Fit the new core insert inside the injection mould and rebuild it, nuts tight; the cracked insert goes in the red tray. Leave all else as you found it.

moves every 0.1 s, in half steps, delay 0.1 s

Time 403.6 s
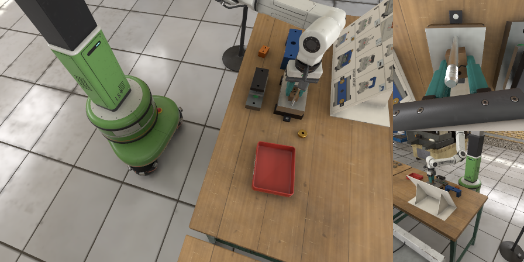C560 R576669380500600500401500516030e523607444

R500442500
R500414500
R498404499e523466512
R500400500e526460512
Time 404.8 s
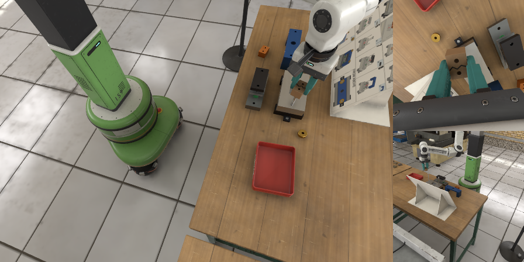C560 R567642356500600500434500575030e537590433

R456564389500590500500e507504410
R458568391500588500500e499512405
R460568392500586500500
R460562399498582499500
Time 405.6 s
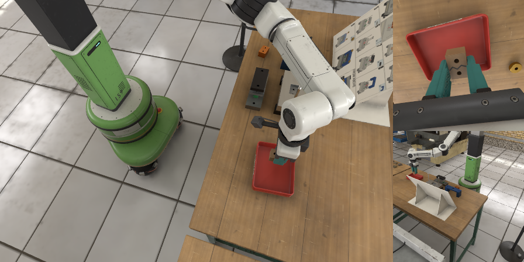C560 R552668318500600500534500594030e534594397

hold
hold
R502498501500500500500
R500498500
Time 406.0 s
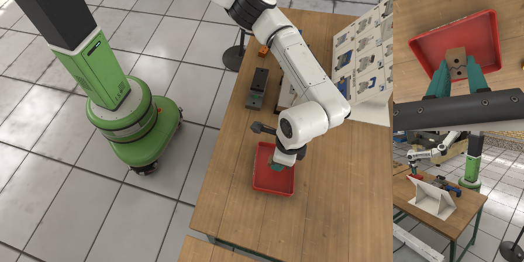C560 R552669317500600500537500593030e533594396

hold
R500514500
R500544500
R499560502
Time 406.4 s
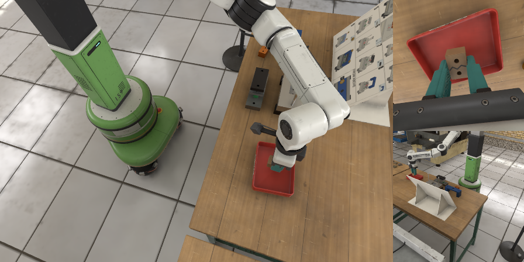C560 R552674317500600501537499593030e532596395

R499554502e486516489
R500536500498500499522e491508492
R500516500
hold
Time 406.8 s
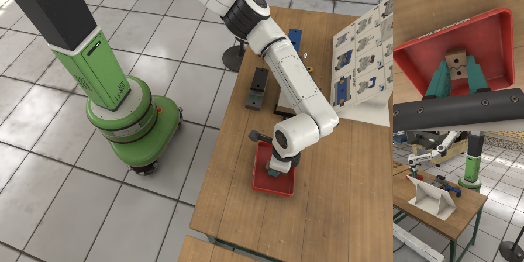C560 R552682317500600500537500593030e530598393

hold
hold
hold
hold
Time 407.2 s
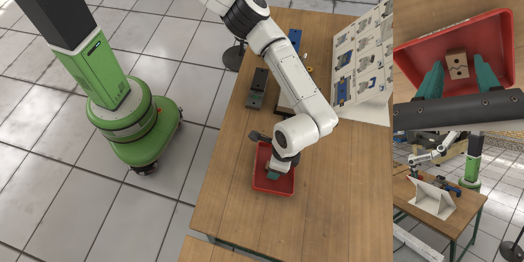C560 R552682317500600500537500593052e530599393

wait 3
R500466504500502500500
R500434514500506500500
R505430544500516500500
R506450577502530501500e528484586
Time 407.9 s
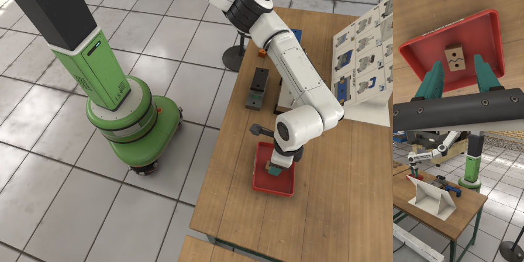C560 R552672321501600500542500591052e533596400

R511466606502540501500e522488611
R510476622502546501500e513492622
R510480630501550503500e504490628
R510480630502550501500e499484625
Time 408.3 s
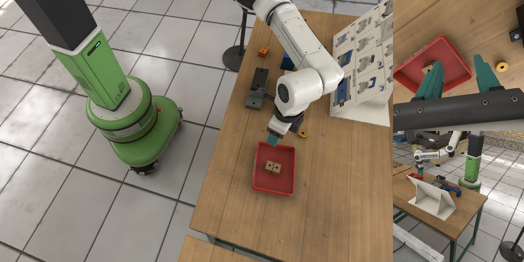C560 R555666344500600500568500573052e537594424

R512480631502550501500e491478622
R510482630502550501500e483474620
R511484632502552501500e477470615
R511490632502552501500e470470611
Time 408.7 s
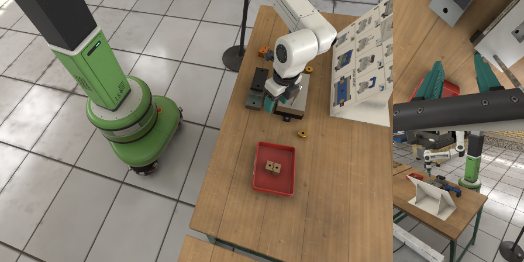C560 R557662371501600500589500545052e533589449

R512494631502550501500e464468605
R512498631502550501500e458466599
R510500630502550501500e453468593
R510500630500550500500e449466588
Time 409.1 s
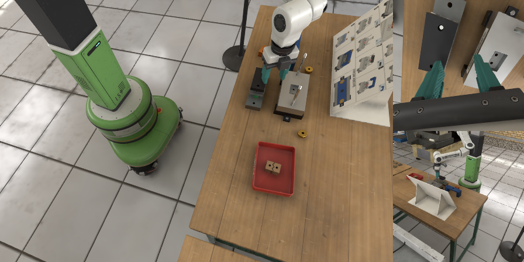C560 R560661398500600500600500510052e525582470

R510500630500550500500e446466582
R512502631502550501500e445468572
R510514630502550501500e445476560
R511524625500550500500e449482551
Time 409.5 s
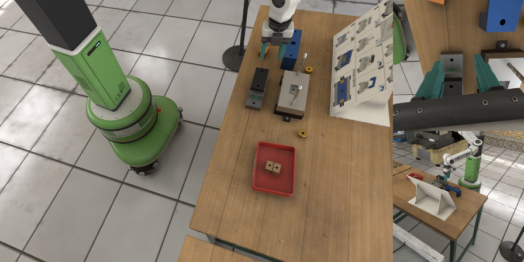C560 R562663425500600500597500474052e513576486

R511528613500544500500
R509528598500538500500
R505534574500530500500
R503538552500522500500
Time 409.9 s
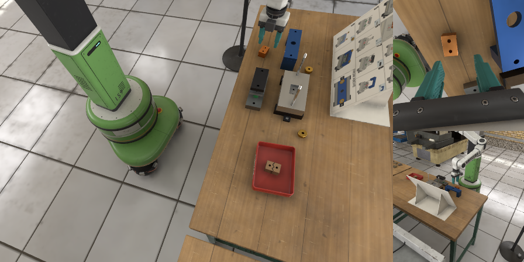C560 R564669446500600500586500449052e505576492

R503528525
R501510510
hold
hold
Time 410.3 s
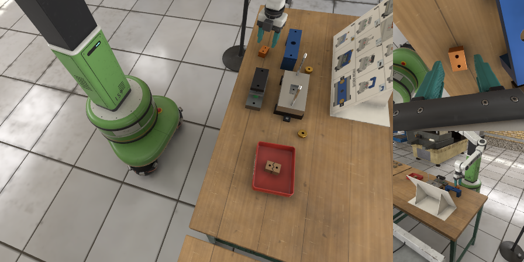C560 R564673449500600500583500444052e504577493

hold
R496518495
R491536492
R491544492
R496536495
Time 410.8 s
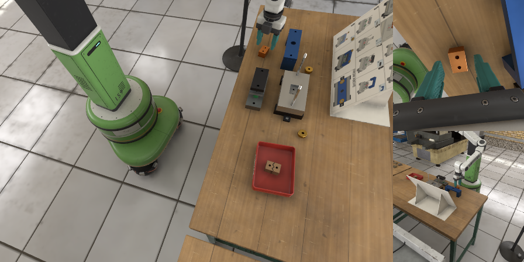C560 R563677448500600500583500445052e504581491

R497522498
hold
hold
R500498500500500500460
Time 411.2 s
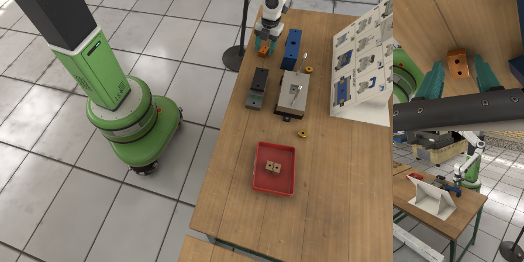C560 R563681448500600500583500445052e504583490

R500498500500500500460
R500498500500500500460
hold
R500500500500500500460
R500500500500500500461
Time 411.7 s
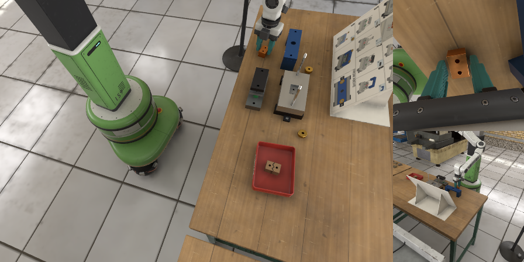C560 R563681448500600500583500445030e504583490

hold
hold
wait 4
R503464492e508474505
R506430480500498500500
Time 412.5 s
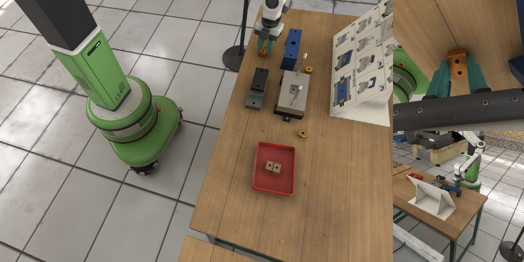C560 R563681448500600500583500445030e504581491

R515412455501494503500
R520418427498492506500
R525420409498490506500
R525422405498488506500
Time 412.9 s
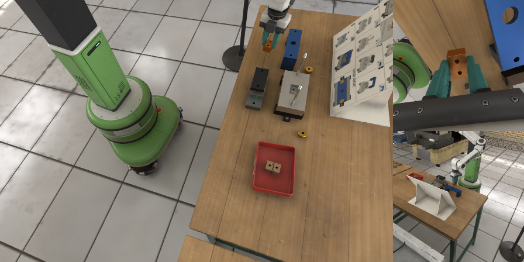C560 R566664437497600499586502448030e512573488

R528424404498488506500e566466452
R528424404498488506500
R526424403498488506500
R526428403498488506500
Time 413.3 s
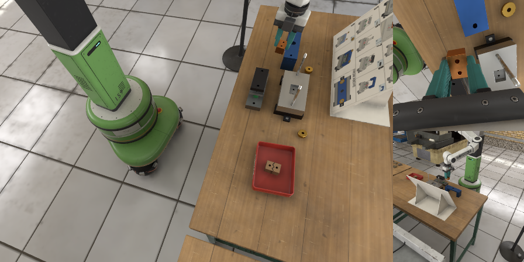C560 R571648417493600498590505456030e525567477

R525442409498490506500
R523464420500490504500
R518498434500492504500e533504445
R514530448499494502500e524518451
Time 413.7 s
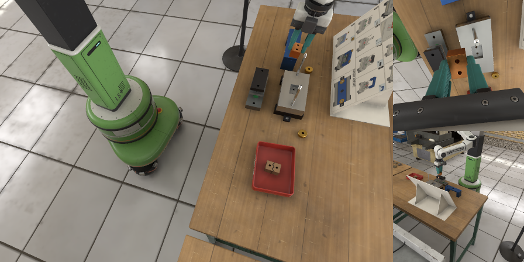C560 R576639399489599497592509463030e535565464

R511556457499494502500e517532454
R510570461499494502500e512542455
R510580466499496502500e511544453
R508580472500498500500
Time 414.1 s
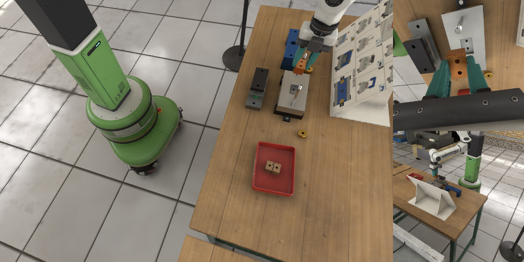C560 R579651389487599496594511467030e538573454

R504568486500498500500
R500550496
R500526500
hold
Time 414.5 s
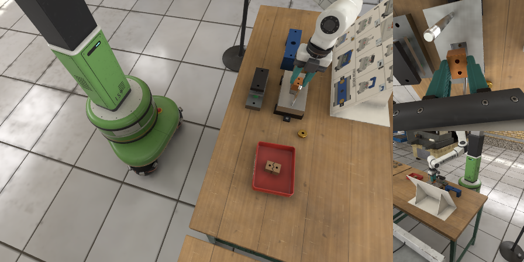C560 R580664387487599496594511468030e537580449

hold
hold
R499502502
R498508503
R499512502
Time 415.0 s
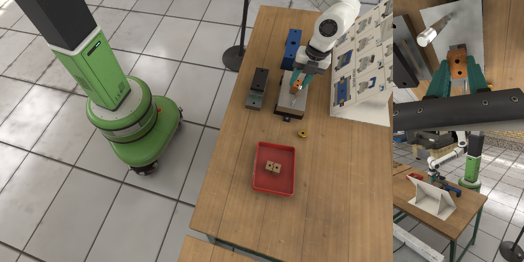C560 R580665387487599496594511468030e537581449

R502508501
R505504503
R508500505501500498500
R505500503503500492500
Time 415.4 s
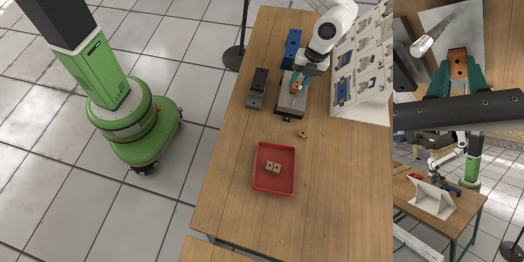C560 R580667387487599496594511467030e537582449

R502500504507500485500
R501502503506500483500
R501504503505500482500
R501504503503500488500
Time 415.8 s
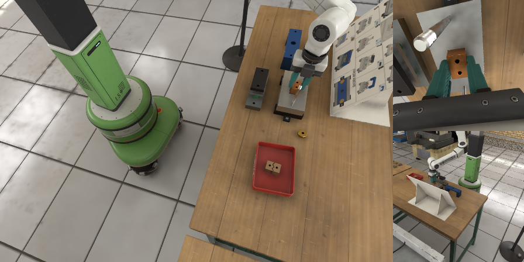C560 R580668387495600499595504468030e537580451

R501502503
R501502503
hold
hold
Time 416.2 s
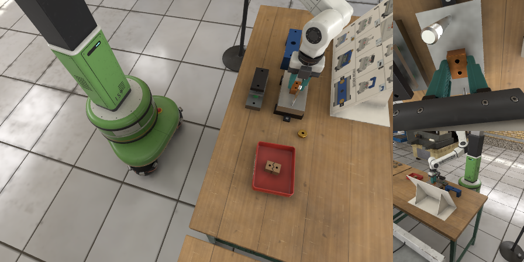C560 R580669387499600500595501468030e537580451

R501498503
hold
R501502503
R499512502e502500494
R499516502501500498520
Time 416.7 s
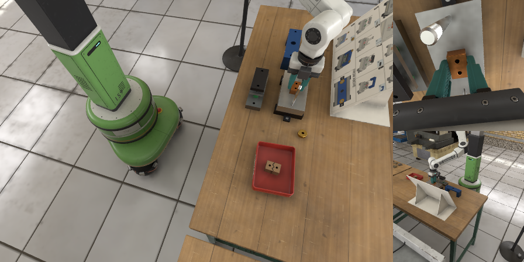C560 R580670387499600500595501468030e537581451

hold
hold
hold
hold
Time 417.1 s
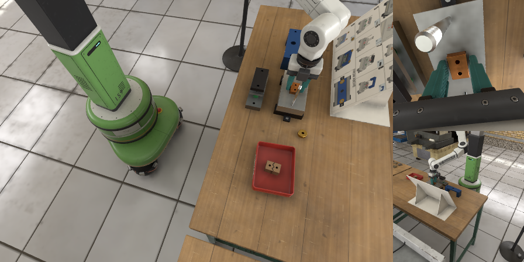C560 R580671387500600500595500468046e537581450

hold
hold
hold
R485470505
R466442512
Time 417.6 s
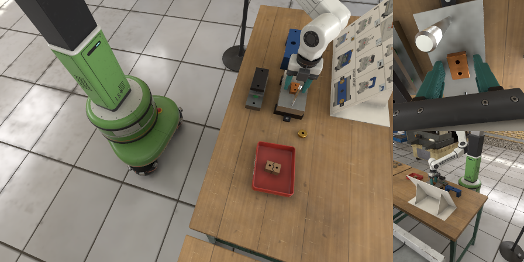C560 R579669387500600500595500468050e537580452

R436436526
R409450535500500500528e474464574
R397464539
R405474534
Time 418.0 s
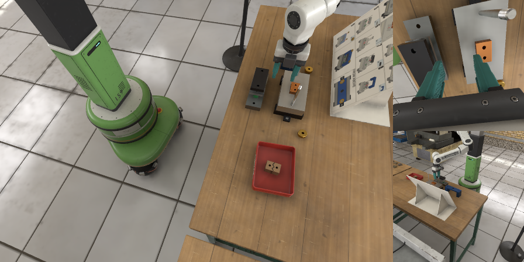C560 R562658394501600500595499468050e532573466

R423494527
R444508521
R468512513
hold
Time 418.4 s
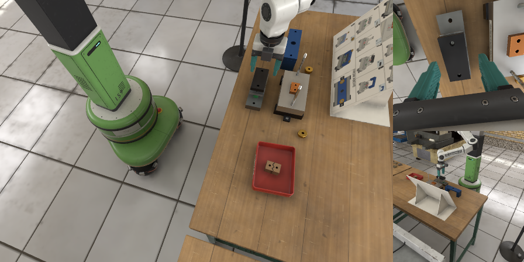C560 R550658398501600500595499468075e527573473

R498500499
hold
hold
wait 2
R497524493500502500500
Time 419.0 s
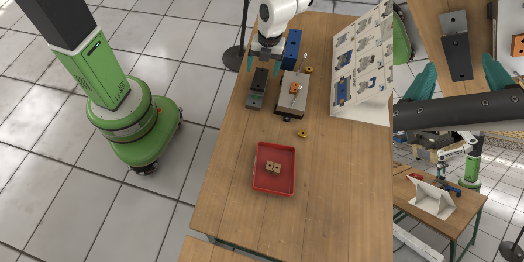C560 R550658398500600500595500468078e527573473

R494550487e506526480
R495568490
R498570496
R500572500500500500500
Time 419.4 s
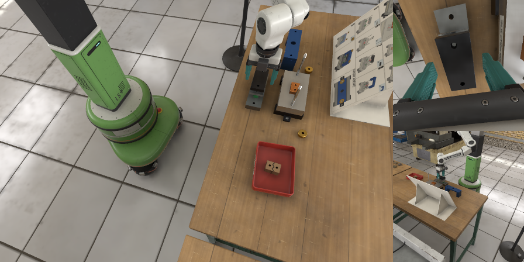C560 R549671397500600500595500467078e527580469

R500568500
R500556500
R500540500
R500522500
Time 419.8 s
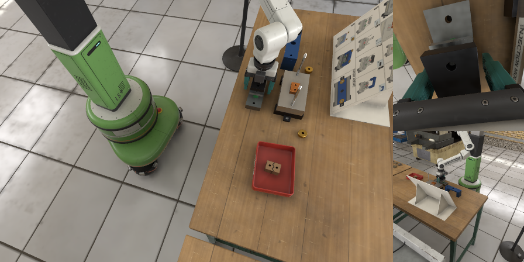C560 R549683397500600500595500467078e525587466

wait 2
R500498500500500500460
R500498500500500500460
R500498500500500500460
hold
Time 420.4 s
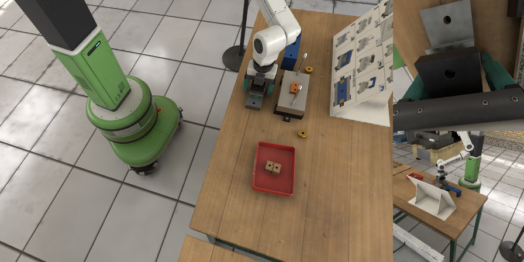C560 R549684397500600500595500467077e525588466

R498500499500500500460
R498500499500500500460
R498500499500500500460
R498500499500500500490
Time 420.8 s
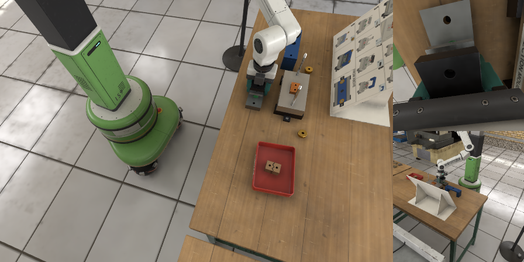C560 R549684397500600500595500468056e525588466

R498500499500500500490
R498500499500502500490
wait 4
R498488499
R498472499
R500448500500500500500e511466509
R507424497
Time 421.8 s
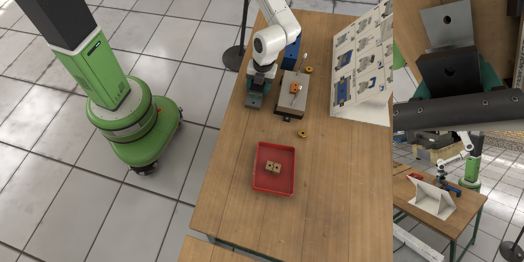C560 R549681397500600500594500467056e526585467

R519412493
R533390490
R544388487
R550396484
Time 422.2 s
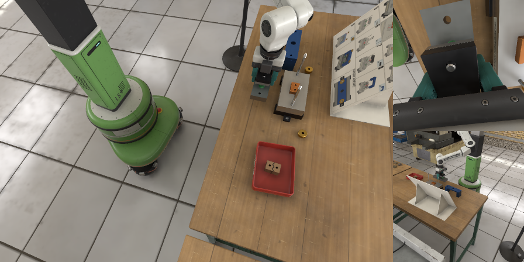C560 R555663395500600500595500467056e529576468

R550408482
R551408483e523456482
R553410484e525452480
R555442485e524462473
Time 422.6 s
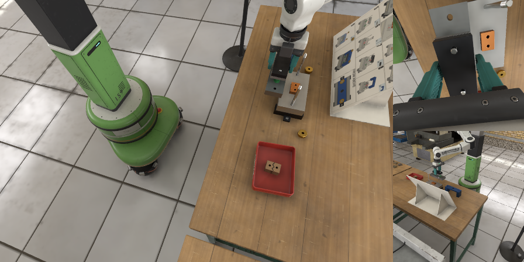C560 R565644391500600500594500467049e534566465

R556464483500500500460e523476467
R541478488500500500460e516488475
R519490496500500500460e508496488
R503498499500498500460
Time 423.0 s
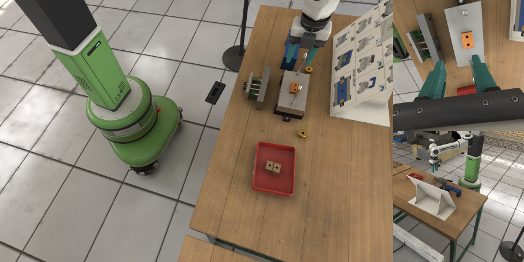C560 R574639389500600500594500467036e537563460

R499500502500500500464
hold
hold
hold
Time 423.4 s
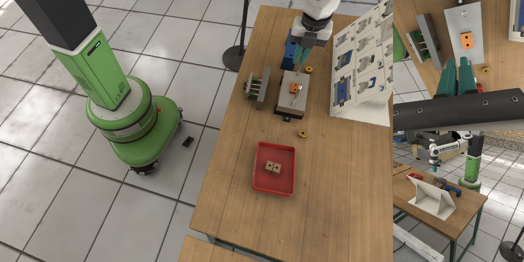C560 R574639389500600500594500467000e537563461

R500498500500500500540
R500498500500500500540
R500498500500500500540
R500500500500500500540
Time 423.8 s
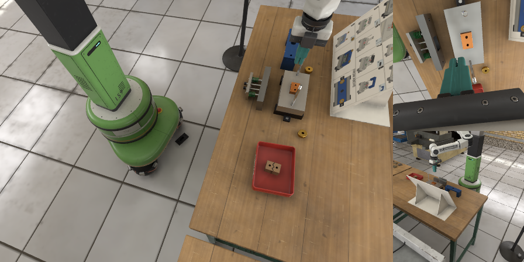C560 R574639389500600500594500467010e537563461

R500500500500500500540
R498500499500500500540
R498500499500500500540
R500498500500500500540
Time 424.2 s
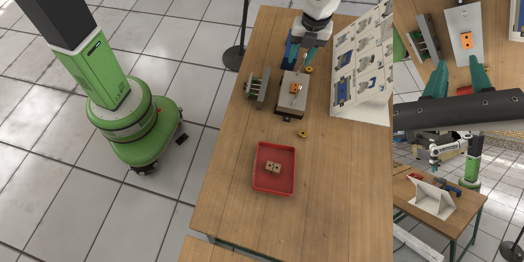C560 R574639389500600500594500467046e537563461

R500498500500500500532
hold
hold
hold
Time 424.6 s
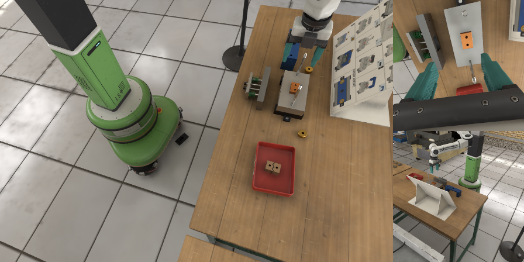C560 R574639389500600500594500467078e537563461

hold
hold
R476524508499500497462
R453550518499500494500
R438566522499498494500
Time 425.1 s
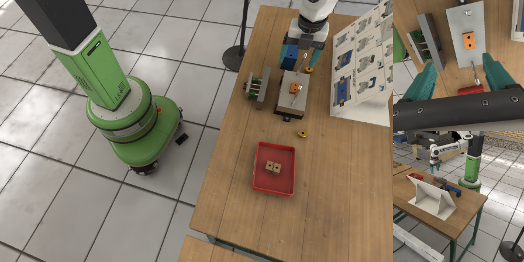C560 R569644390501600500594499467078e535566464

R438568522499498494500e471532534
R439570521497500493500
R443570518497500493500
R461572513
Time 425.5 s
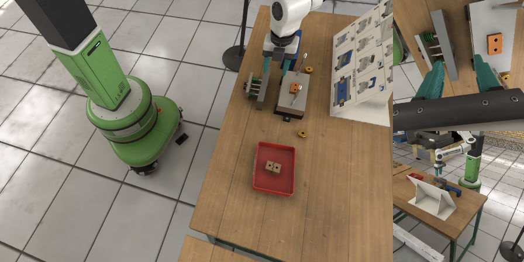C560 R557659395506600498595494468042e529573470

R479572508
R493562503
R500548500
R503538499
